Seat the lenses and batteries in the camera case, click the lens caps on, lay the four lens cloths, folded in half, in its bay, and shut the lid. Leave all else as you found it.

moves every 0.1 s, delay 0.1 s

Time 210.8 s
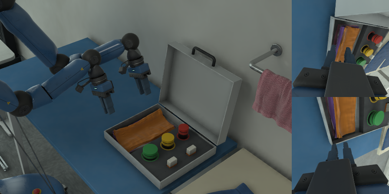C538 R465769568528591469559458431018e385736542 L502768600528591469557459429028e410742616

R493500488 L501490499506507497500
R492500485 L502487499507509496500
R490500483 L503484499509511496500
R490500483 L503483499510511496500
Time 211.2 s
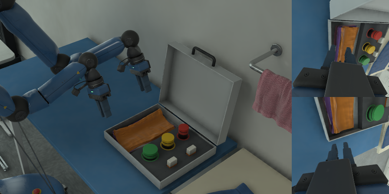C538 R461769562528591469559458431018e382740538 L503762600529593476544465417028e413741615

R490500483 L502484499509510495500
R489500482 L502484499509511495500
R489500482 L503484499509511496500
R490500483 L503483499509511496500
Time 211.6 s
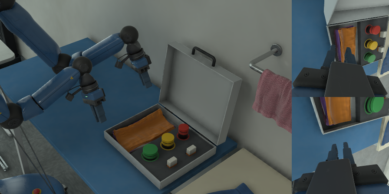C538 R456769554528591469559458431018e377744533 L504755599533593484527475407028e415739613

R490500483 L503484499509511495500
R490500483 L503484499509510495500
R490500483 L503483499510510495500
R489500482 L503483499510511496500
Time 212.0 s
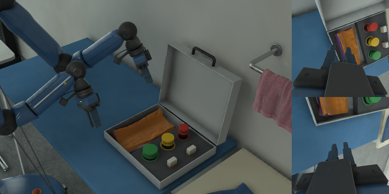C538 R452770547528591469559458431018e372748528 L506748599538592492509487401028e417738610

R490500482 L503484499509511496500
R490500483 L503484499509511495500
R490500483 L503483499509511495500
R490500483 L503483498509510495500
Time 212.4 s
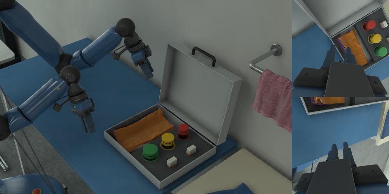C538 R447770539528591469559458431018e367750524 L507741599543590497492501400028e418736608

R490501482 L503483498509510496500
R490501482 L504483498510511496500
R490501482 L505483498509511495500
R490502482 L508481497509511495500
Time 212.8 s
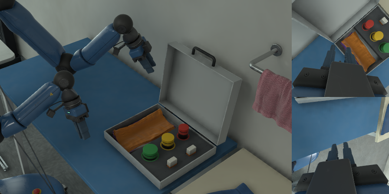C538 R443770531528591469559458431018e361752520 L509733597550587502476516404028e420735606

R491502483 L512479496509510495500
R492503482 L515479495509510496500
R492503482 L516479494510511496500
R492503482 L517478493510511495500
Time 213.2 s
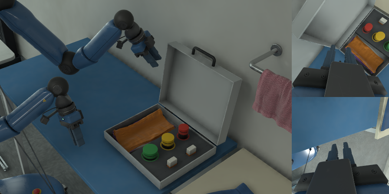C538 R439771523528591469559458431018e356754516 L515724595556582506462532413028e425730603

R491504482 L517477494509511495500
R492503482 L516477494509511495500
R492503482 L516478494509511495500
R492503482 L517478494509511495500
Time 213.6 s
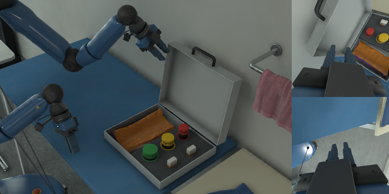C538 R435773515528591469559458431018e350755513 L522714592564577507451547426028e429725601

R492504482 L517477493509510495500
R491504482 L517477493509510495500
R491503482 L518478493509511496500
R492503482 L522480494508510498500
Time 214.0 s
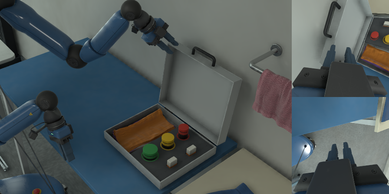C538 R431775507528591469559458431018e344755511 L531704589570571506444560442028e434718598

R492503482 L528483494506509500500
R492504482 L533493496501505505500
R493504483 L535504498497500509500
R493503485 L531507500496498510500
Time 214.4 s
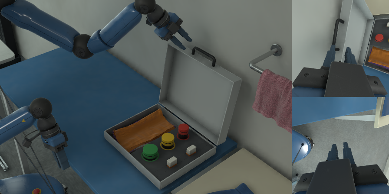C538 R428777499528591469559458431018e339755510 L545701587565576503436557449028e443704598

R494502487 L525506500496498509500
R495502490 L518505500496498506500
R496501493 L512504501497499504500
L506502500
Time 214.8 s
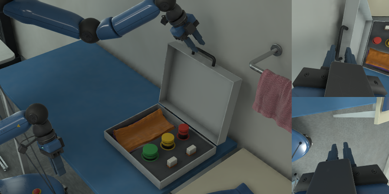C538 R425777494528591469559458431018e336755510 L553704587556583501431548445028e449689599

hold
L499500500500499501500
hold
L500499500500500500500
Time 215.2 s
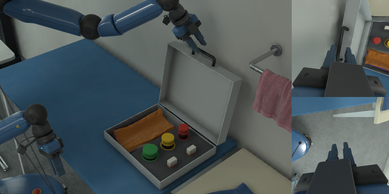C538 R425777494528591469559458431018e335755510 L554704587555583501431547445028e450687599

L500500500
L502502500
L504505500
R500500499 L506508500
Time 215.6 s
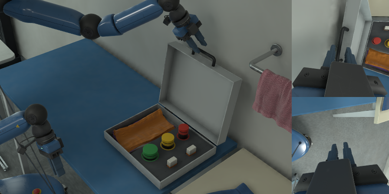C538 R425777494528591469559458431018e335755510 L555705587556583501431547445028e450687599

L508511501
L508512501
L508512501
L506509500500500499500
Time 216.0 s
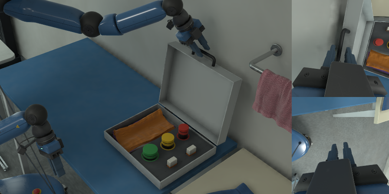C538 R425777494528591469559458431018e335755510 L559710587555583501431547445028e450684600

L504506500
hold
L501500500
hold
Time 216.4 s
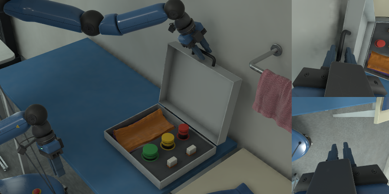C538 R425777494528591469559458431018e335755510 L560712587556583501431547445028e451683600

hold
L499500500500501500494
hold
hold
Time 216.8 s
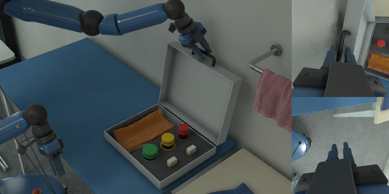C538 R425777494528591469559458431018e335755510 L560712587556583501431547445028e451684600

L500499500
L500499500500499500494
hold
L500500500500500500494
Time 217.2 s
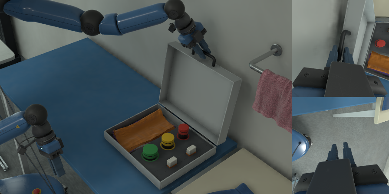C538 R425777494528591469559458431018e335755510 L560712587556583501431547445018e451683600

hold
L499500500500500500496
hold
L499500500500500500496
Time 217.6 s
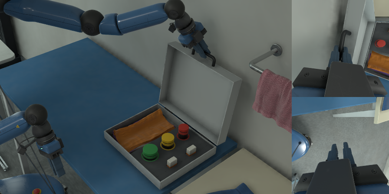C538 R425778494528591469559458431018e335755510 L560712587556583501431547445012e451684600

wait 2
L497499497500500499500
L493498494501500498500
L489497491502500497500
R499499500 L486497488503500496500
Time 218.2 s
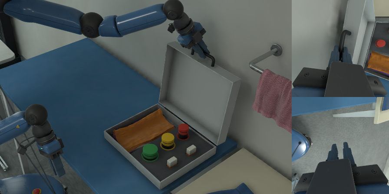C538 R425778494528591469559458431018e335755510 L558711586558581502432550446012e449690598

L483497486504500495500
L480497483504500494500
L479498482504500495500
L479499482504500495500
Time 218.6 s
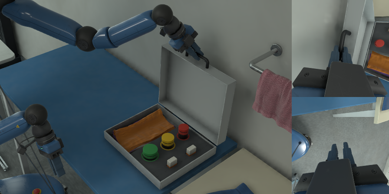C538 R425777494528591469559458431018e335755510 L550710579565576508437559450012e442703593

L479500483504500495500
L479501483503500496500
L479502483503500496500
L479503482503500496500
